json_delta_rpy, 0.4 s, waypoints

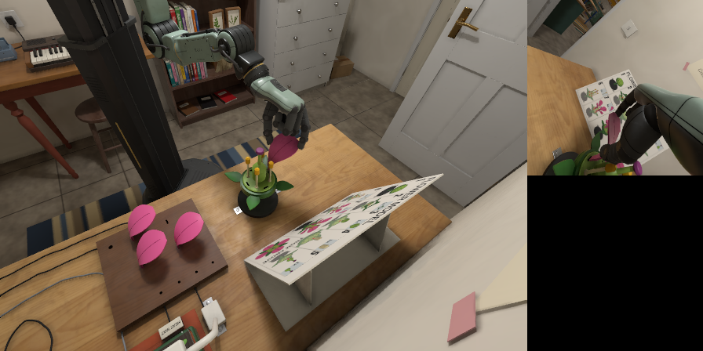R 565 -277 1035, 14 -38 -92, 95 -20 22, 45, tips 19 13 148, 19 100 150, 8 54 76, -13 51 67. Base. Camera 591 -754 1470, -10 62 -78, 98 21 4

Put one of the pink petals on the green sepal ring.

{"arm": {"position": {"x": 0.0, "y": -1.1, "z": -2.0}, "rotation": {"roll": -0.2, "pitch": -0.1, "yaw": 0.0}, "grip": 0.26, "thumb": {"thumb_x": 0.4, "thumb_y": 10.9, "thumb_z": -0.8}, "index": {"index_x": 0.8, "index_y": -10.4, "index_z": -0.6}, "middle": {"middle_x": 0.0, "middle_y": -1.3, "middle_z": 1.0}, "ring": {"ring_x": 0.0, "ring_y": -0.8, "ring_z": 0.5}}, "base": {"forward": -0.4, "left": 0.0, "turn_left": 0.0}}
